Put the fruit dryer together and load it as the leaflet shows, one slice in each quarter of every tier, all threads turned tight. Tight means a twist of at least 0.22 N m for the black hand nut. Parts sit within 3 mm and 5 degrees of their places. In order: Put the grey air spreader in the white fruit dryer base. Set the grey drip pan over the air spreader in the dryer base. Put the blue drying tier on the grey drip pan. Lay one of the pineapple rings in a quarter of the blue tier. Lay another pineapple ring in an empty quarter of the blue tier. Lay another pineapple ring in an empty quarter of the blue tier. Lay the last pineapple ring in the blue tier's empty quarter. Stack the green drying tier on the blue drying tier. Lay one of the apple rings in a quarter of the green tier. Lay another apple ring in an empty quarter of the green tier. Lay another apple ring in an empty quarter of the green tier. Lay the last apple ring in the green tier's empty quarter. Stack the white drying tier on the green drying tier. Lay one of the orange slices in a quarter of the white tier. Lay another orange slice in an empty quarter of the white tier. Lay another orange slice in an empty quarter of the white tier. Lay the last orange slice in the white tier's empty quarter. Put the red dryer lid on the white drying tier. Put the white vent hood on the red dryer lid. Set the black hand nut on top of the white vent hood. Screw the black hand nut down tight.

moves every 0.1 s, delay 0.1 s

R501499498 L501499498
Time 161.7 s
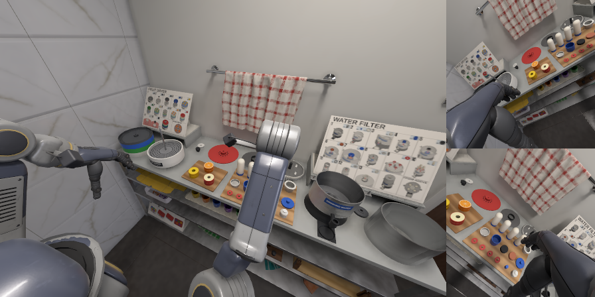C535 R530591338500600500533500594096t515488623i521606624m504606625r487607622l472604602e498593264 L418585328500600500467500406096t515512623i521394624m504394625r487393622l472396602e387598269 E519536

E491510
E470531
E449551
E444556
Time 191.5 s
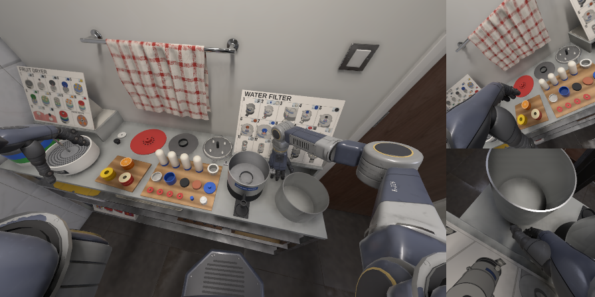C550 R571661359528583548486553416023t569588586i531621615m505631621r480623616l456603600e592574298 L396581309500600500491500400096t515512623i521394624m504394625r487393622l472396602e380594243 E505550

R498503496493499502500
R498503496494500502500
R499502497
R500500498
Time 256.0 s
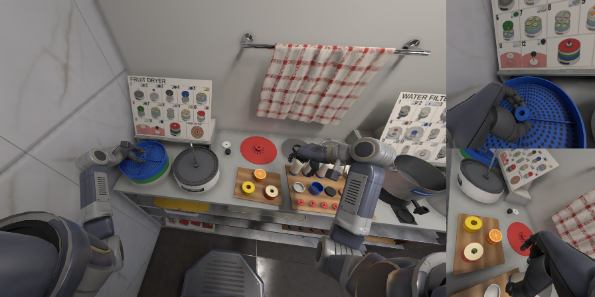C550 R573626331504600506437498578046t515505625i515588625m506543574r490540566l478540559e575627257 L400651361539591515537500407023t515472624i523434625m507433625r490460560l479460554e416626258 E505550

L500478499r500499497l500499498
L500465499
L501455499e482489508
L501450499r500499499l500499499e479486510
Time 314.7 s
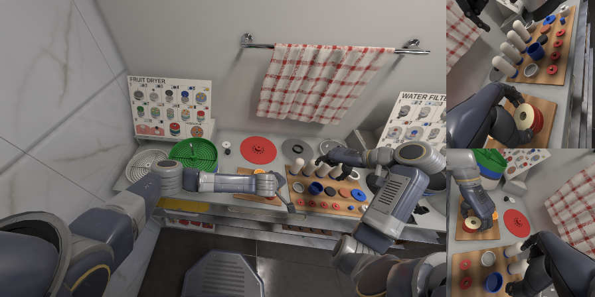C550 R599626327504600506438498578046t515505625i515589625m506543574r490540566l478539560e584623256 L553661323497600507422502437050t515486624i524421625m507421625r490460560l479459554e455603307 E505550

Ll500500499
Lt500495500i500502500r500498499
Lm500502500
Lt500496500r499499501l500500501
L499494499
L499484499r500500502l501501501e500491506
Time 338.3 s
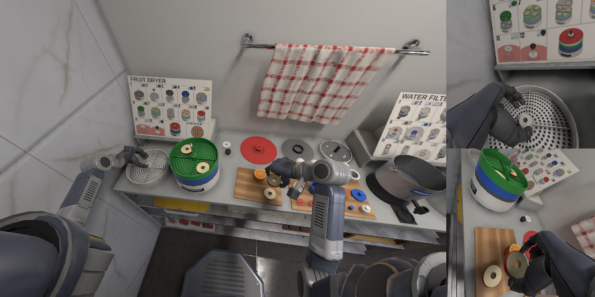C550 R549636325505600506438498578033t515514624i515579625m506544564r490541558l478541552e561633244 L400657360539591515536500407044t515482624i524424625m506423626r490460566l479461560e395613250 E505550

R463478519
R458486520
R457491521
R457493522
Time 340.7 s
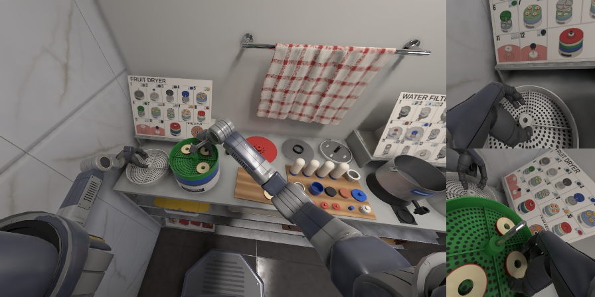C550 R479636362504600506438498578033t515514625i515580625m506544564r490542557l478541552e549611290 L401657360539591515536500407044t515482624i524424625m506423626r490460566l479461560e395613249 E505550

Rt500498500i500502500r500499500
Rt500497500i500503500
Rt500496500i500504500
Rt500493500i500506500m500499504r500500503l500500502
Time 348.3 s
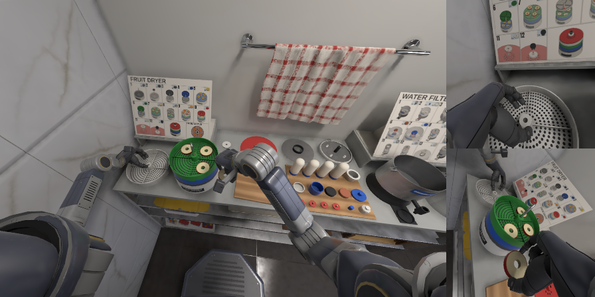C550 R498623323505600505438499578033t515514625i515579625m506544565r490541558l478541553e560626270 L400657360539591515536500407044t515482624i524424625m506423626r490460566l479461560e395613250 E505550

R451495501e478483529
R453496507
R455497514
R458498522
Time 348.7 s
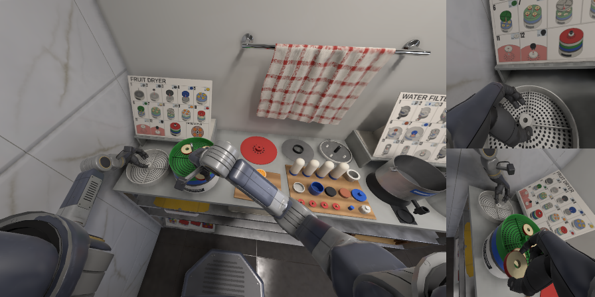C550 R474622325505600505438499578033t515514625i515579625m506544565r490541558l478541553e546616286 L401657360539591515536500407044t515482624i524424625m506423626r490460566l479461560e395613250 E505550

R462499529
R466505531
R471512528
R483523517
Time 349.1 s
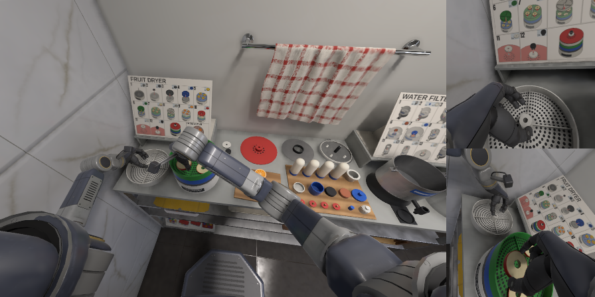C550 R458622336505600505438499578033t515514625i515579625m506544565r490541558l478541553e538609291 L401657360539591515536500407044t515482624i524424625m506423626r490460566l479461560e396613249 E505550

R495531507
R502528501
R503519500
R502510500t502507499i500493500m500500499r499501500
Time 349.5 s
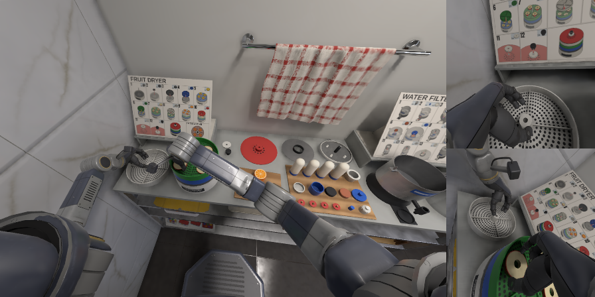C550 R453633341505600505438499578033t515514625i515579625m506544565r490541558l478541553e536610290 L401657360539591515536500407044t515482624i524424625m506423626r490460566l479461560e396613249 E505550

hold
hold
hold
hold
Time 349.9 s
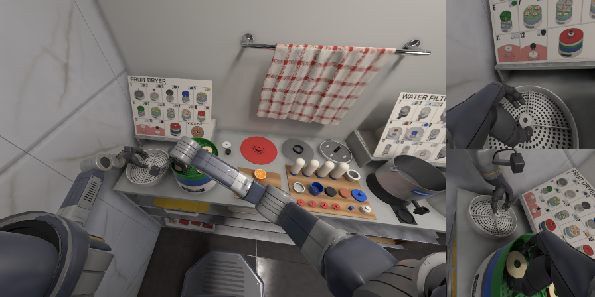C550 R453636341505600506438498578033t516514624i515580625m506544564r490542558l478541553e536611289 L401657360539591515536500407044t515482624i524424625m506423626r490460566l479461560e396613249 E505550

hold
R502499498
R503500498t499507499
hold
hold
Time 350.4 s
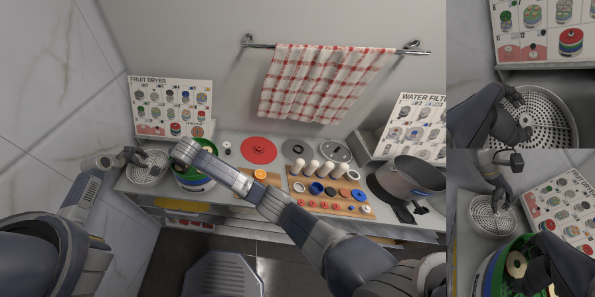C550 R454636341504600506438498578033t516514624i515580625m506544564r490542558l478541553e537611288 L401657360539591515536500407044t515482624i524424625m506423626r490460566l479461560e396613249 E505550

hold
Rt500503500i500496500 L501507499
Rt501500500i500499500 L501514499
Rt500498500i500501500 L501516499
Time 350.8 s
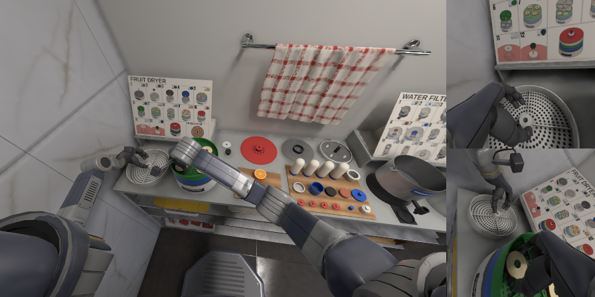C550 R454636341504600506438498578033t515514624i515580626m506544564r490542558l478541553e537611288 L401659360539591515536500407044t515482624i524424625m506423626r490460566l479461560e396614249 E505550

Rt500497500i500503500 L501515499
Rt500497500i500504500 L501513499
Rt500493500i500508500m500500503r500500502l500500502 L501511498
Rt500494500i500506500m500499506r500500503l500499504 L501506499
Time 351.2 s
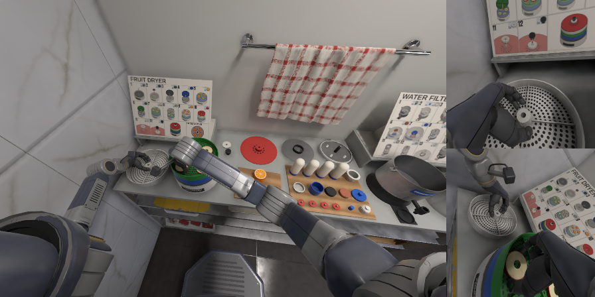C550 R454636341504600506438498578038t515510624i515583626m506544564r490542558l478541553e537611288 L401666360539591515536500407044t515482624i524424625m506423626r490460566l479461560e398616250 E505550

Rm500499507r500500504
R501499499m500500506r500501503l500500503
Rm500500504r500500502 Lt500496500i500504500m500505500
Rr500500502l501500502 Lt500488500i500512500m500513500
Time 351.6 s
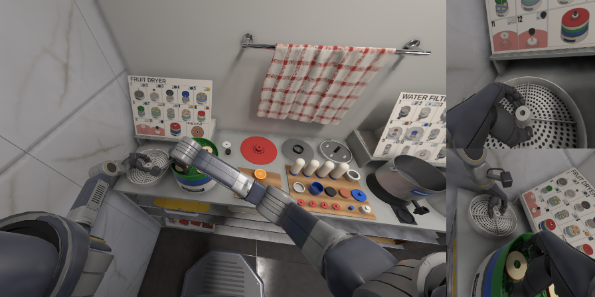C550 R454636341504600506438498578046t515505624i514588626m506543571r490542562l478540557e537611288 L401668360539591515536500407044t515482624i524424625m506423626r490460566l479461560e399616250 E505550

Li500512500m500513500
Rm500500501r500500502 Lt500490500i500506500m500506500
Rr500499501l500499501 Lt500501500m500502499
Lt500495498i499503499m500504498r500500499l500499499
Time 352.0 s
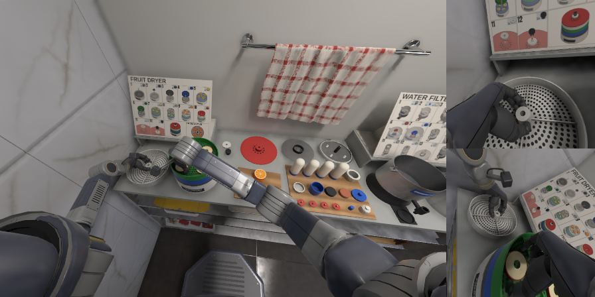C550 R454636341504600506438498578046t515504624i514588626m506543574r490542564l479540559e537611289 L401667360539591515536500407025t515474625i524434626m506433626r490460566l479461560e399616250 E505550

Rr500499501 Lt500490497i499506498m500507497r500500497l500500498
Lt501486496i499507498m500508497l501500497
R501497499 Lr500500497l501500497
R501487499r500499501 Lt501490498i500504499m500506498r500500497
R501475498e498489510 Lr500500497l500500497
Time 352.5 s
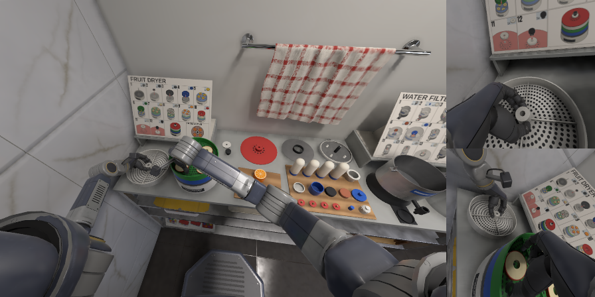C550 R454635341505600506438498578046t515504624i514588626m506543574r490541565l478539559e537611289 L401668360539591515536500407023t515473624i524435625m506435625r490460563l479461556e399616250 E505550

R501462498 Lr500500497
R502452499 Lr500500497l500500498
R505448499 Lr500499497l500499498
R512451499
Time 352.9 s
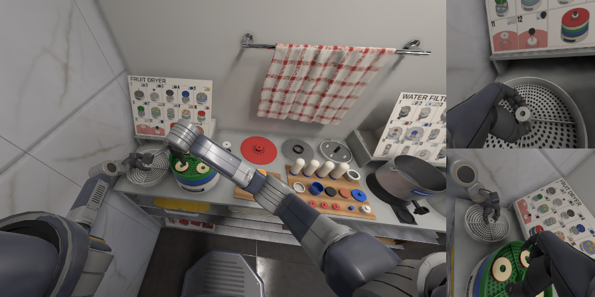C550 R454618341504600506438498578046t515504624i514589626m506543574r490540566l478539559e535605294 L401668360539591515536500407023t516473624i524435625m506435625r491460559l479461553e399616250 E505550

R529465501
R545482502 Lr499499498l500499499
R553496503
R555502503e535515494
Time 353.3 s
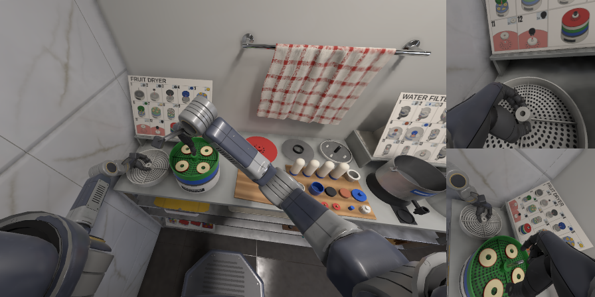C550 R469605342504600506438498578046t515504624i515589626m506543574r490540566l478539559e539602297 L401668360539591515536500407023t516473624i524435625m506435625r490459557l479459552e399616250 E505550

R555506502e536515491
R554508502 Lr500498499l500499499
R554509502
R554509502
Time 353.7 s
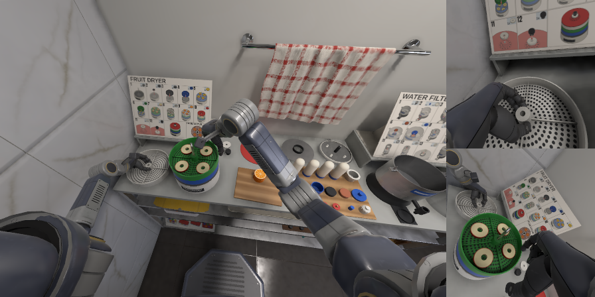C550 R492608343504600506438498578046t515504624i515589626m506543574r490540566l478539559e554609292 L401668360539591515536500407023t516473624i524435625m506435625r490457556l478458551e399616250 E505550

R553509502
R554509503
R554509503
R554509503
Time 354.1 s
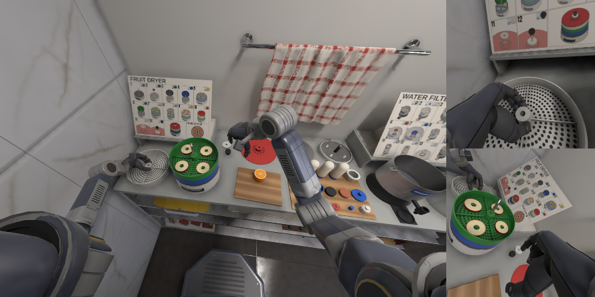C550 R516612345504600506438498578046t515504624i515589626m506543574r490540566l478539559e566616283 L400668360539591515536500407023t516473624i524435625m506435625r490457555l478458551e399616250 E505550

R553510502
R553510502
R554509502
R554509503
